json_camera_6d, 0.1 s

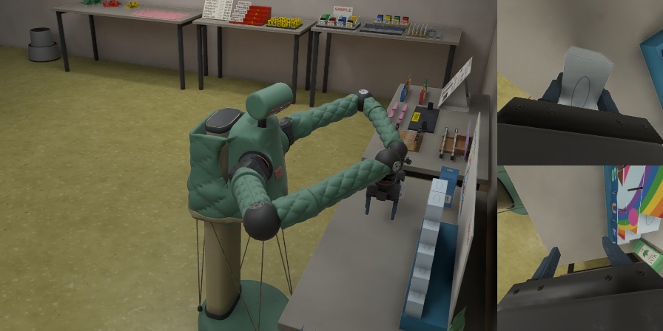R 473 173 1838, -1 89 45, 92 18 -34, 80. L 675 117 2418, -1 89 46, 29 44 -85, 55. Base. Camera 1334, 1 -89 -46
{"right": {"position": [0.473, 0.173, 1.838], "rotation": [0.390, -0.411, 0.824, 0.921, 0.184, -0.344], "gripper": 0.080}, "left": {"position": [0.675, 0.117, 2.418], "rotation": [0.957, -0.125, 0.261, 0.290, 0.438, -0.851], "gripper": 0.055}, "base": [0.000, 0.000, 0.000]}

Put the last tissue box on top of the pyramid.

{"right": {"position": [0.472, 0.173, 1.837], "rotation": [0.390, -0.410, 0.824, 0.921, 0.184, -0.344], "gripper": 0.079}, "left": {"position": [0.679, 0.094, 2.357], "rotation": [0.928, -0.163, 0.334, 0.372, 0.428, -0.824], "gripper": 0.053}, "base": [0.000, 0.000, 0.001]}
